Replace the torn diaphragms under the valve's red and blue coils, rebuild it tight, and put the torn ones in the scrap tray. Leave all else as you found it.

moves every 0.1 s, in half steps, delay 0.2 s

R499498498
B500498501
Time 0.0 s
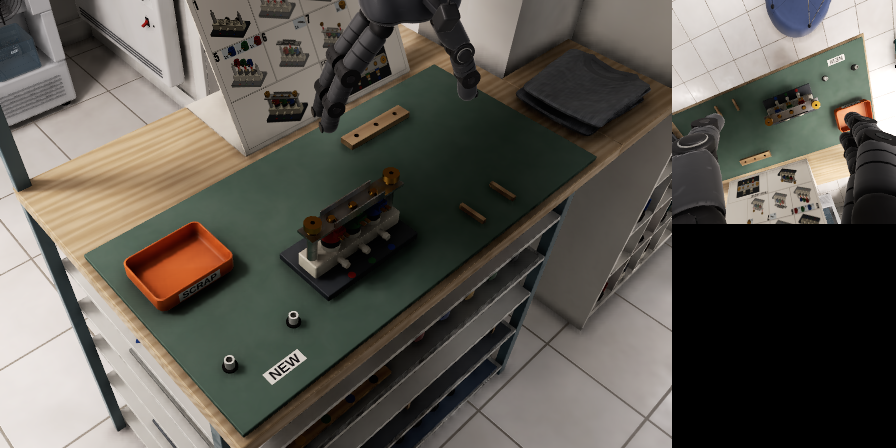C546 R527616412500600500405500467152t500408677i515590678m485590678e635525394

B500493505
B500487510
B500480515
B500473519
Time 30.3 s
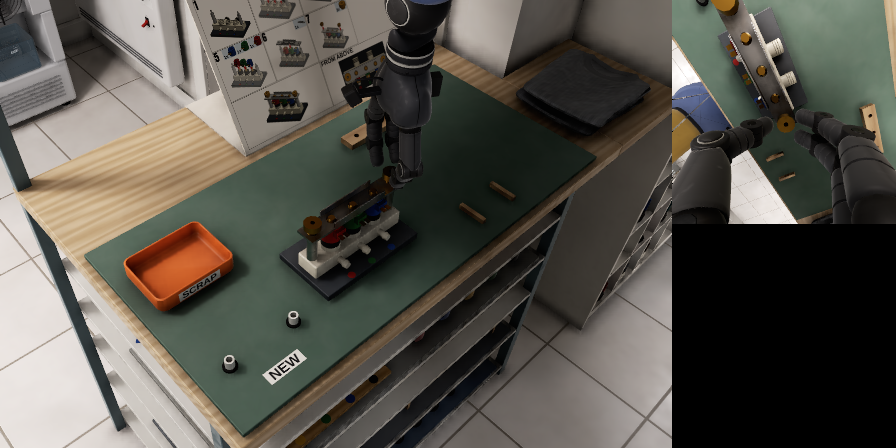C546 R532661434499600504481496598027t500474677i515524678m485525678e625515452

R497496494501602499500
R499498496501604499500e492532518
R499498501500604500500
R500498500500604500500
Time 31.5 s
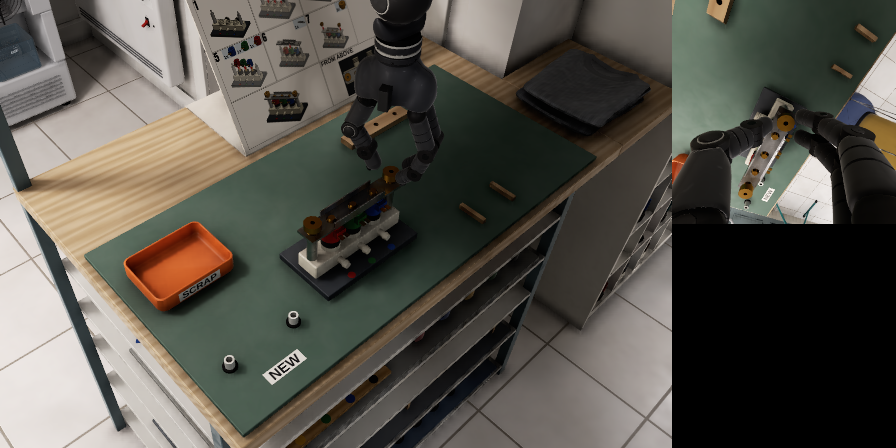C546 R531661435504600498592496462027t500474677i515524678m485525678e626537468

R503498497501596499500
R503498500501598499500e514528520
R501498499500596500500
R503496497500596500500
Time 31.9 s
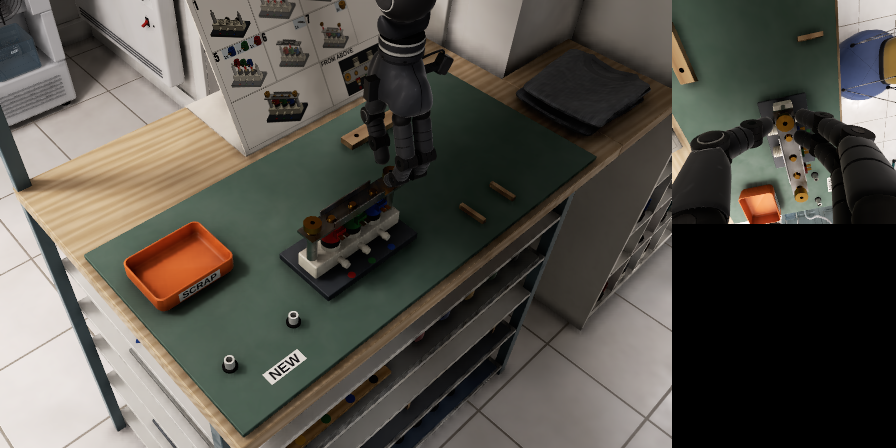C546 R531661435502600496540496408027t500474677i515524678m485525678e628541472

R504496496500598500500e514530520
R503498497500596500500
R502498496500596500500e508526514
R502498496500598500500
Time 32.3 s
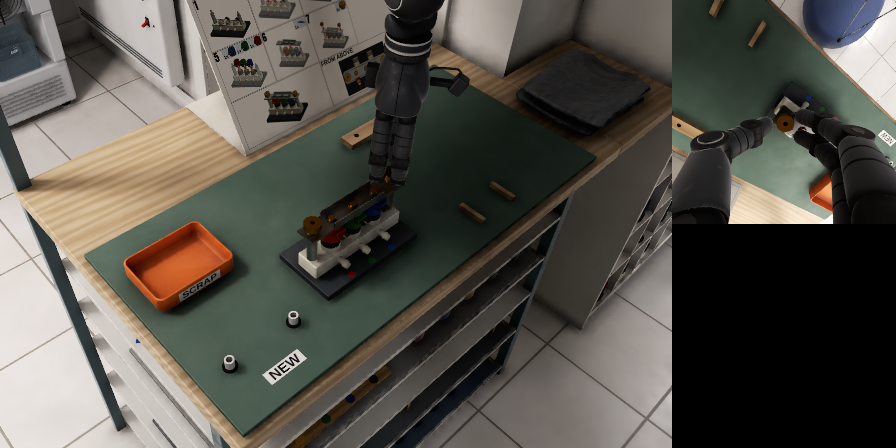C546 R532661435499600496470495405027t500474677i515524678m485525678e631546475

R502498496500598500500e504520510
R503498494501598499500
R502496493501596499500
R500498494500596500500e497518506
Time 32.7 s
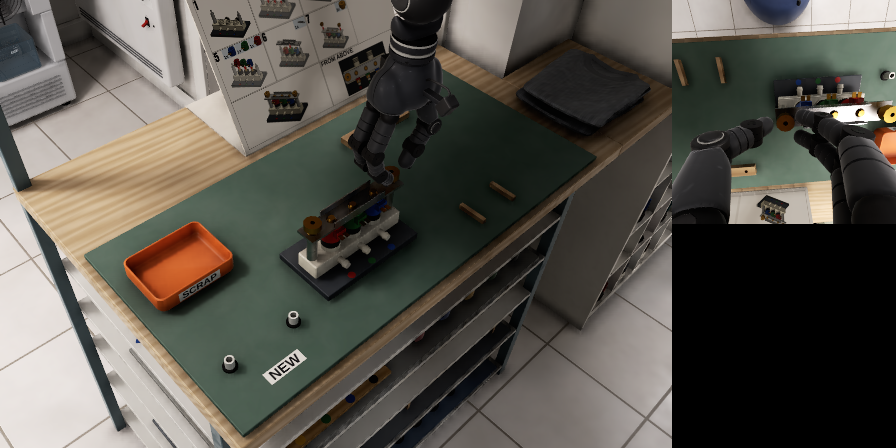C546 R532661435496600497415495448027t500474677i515524678m485525678e633550478

R500498497501598501500
R500498494501594501500e495484491
R499498493500588500500t500501500e492446474
R499500493500564500500t500505500i500496500m500496500e492454477
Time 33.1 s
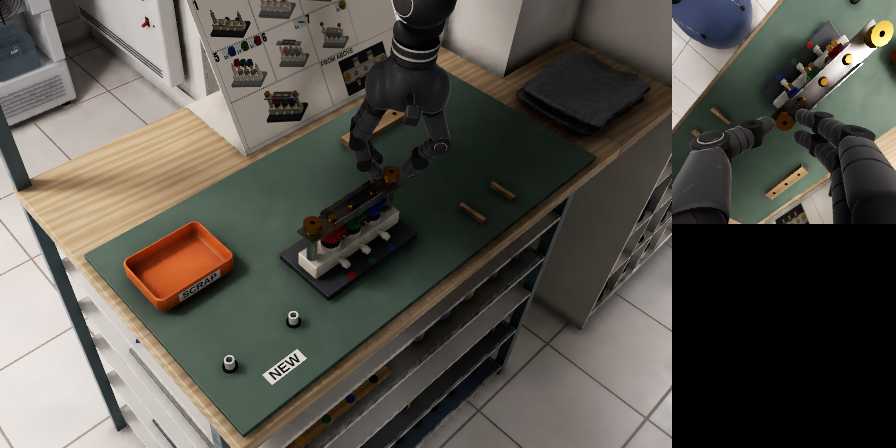C546 R532661434495600501401495515027t500474677i515524678m485525678e632553479

R500508494500534500500t500505500
R501512499500512500500t500505500i500496500
R501508501t500505500i500496500m500496500
Rt500500499i500496501m500496501
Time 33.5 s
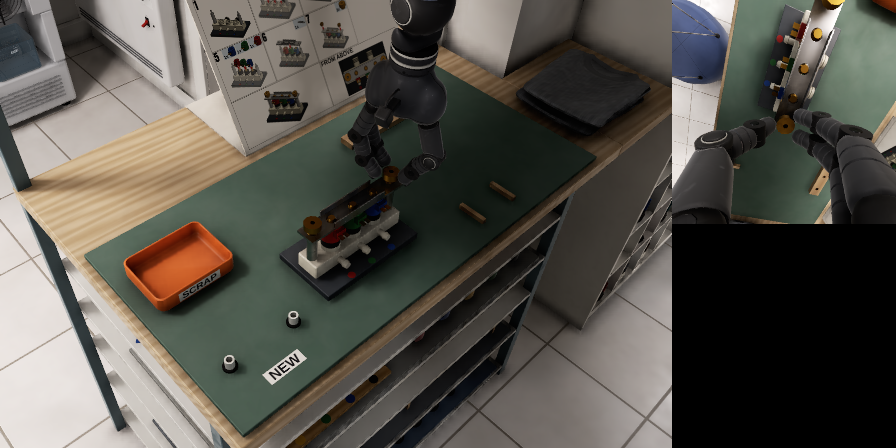C546 R532662434496600502415496552020t500479677i515521678m485522678e630546475

Rt500500499i500501500
Ri500501500m500495500
Rm500494500
Rt500504499i500496499m500497499
R500498497500482500500t500509497i500493498m500494497
